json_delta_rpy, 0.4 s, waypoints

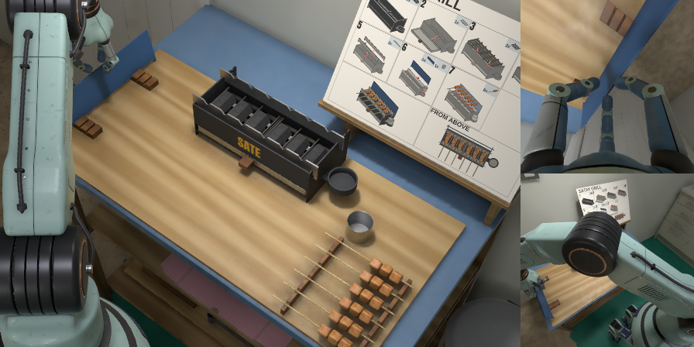R 470 405 122, 0 0 -100, 4 100 0, 26, tips 0 -21 146, 18 11 146, -18 11 146. Base. Camera -260 -525 1242, 49 34 -80, 58 -82 0

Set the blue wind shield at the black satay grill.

{"arm": {"position": {"x": 3.4, "y": 10.7, "z": -15.0}, "rotation": {"roll": 0.0, "pitch": 0.0, "yaw": -0.1}, "thumb": {"thumb_x": 0.0, "thumb_y": -0.1, "thumb_z": -0.3}, "index": {"index_x": 0.1, "index_y": 0.0, "index_z": 0.0}, "middle": {"middle_x": -0.1, "middle_y": 0.1, "middle_z": 0.0}}}
